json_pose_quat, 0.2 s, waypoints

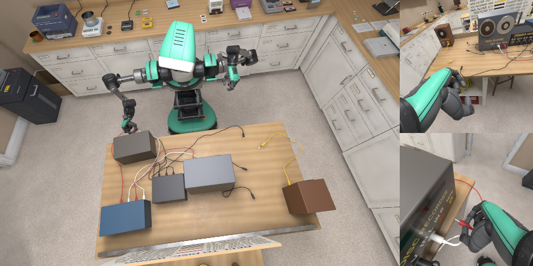R 502 -372 28, 40 31 -86, 11 -95 -29, 1, tips 19 35 106, 19 56 108, 6 46 62, -11 44 55, -23 42 50. L 341 273 191, 16 -40 -90, -93 -36 0, 14, tips 17 -27 106, 18 -67 108, 6 -43 75, -10 -40 67, -21 -39 60. Base. Camera 1073 79 1110, -43 0 -90, 10 99 -5
{"right": {"position": [0.502, -0.372, 0.028], "rotation": [0.156, -0.965, -0.024, -0.210], "gripper": 0.001, "thumb": [0.019, 0.035, 0.106], "index": [0.019, 0.056, 0.108], "middle": [0.006, 0.046, 0.062], "ring": [-0.011, 0.044, 0.055], "little": [-0.023, 0.042, 0.050]}, "left": {"position": [0.341, 0.273, 0.191], "rotation": [0.124, 0.806, -0.550, 0.182], "gripper": 0.014, "thumb": [0.017, -0.027, 0.106], "index": [0.018, -0.067, 0.108], "middle": [0.006, -0.043, 0.075], "ring": [-0.010, -0.040, 0.067], "little": [-0.021, -0.039, 0.060]}, "base": [0.000, 0.000, 0.000]}

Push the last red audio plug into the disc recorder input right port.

{"right": {"rotation": [0.157, -0.965, -0.024, -0.210], "gripper": 0.000, "thumb": [0.020, 0.045, 0.101], "index": [0.022, 0.045, 0.101], "little": [-0.022, 0.042, 0.051]}, "left": {"position": [0.365, 0.224, 0.191], "rotation": [0.128, 0.789, -0.574, 0.178], "little": [-0.021, -0.040, 0.060]}}
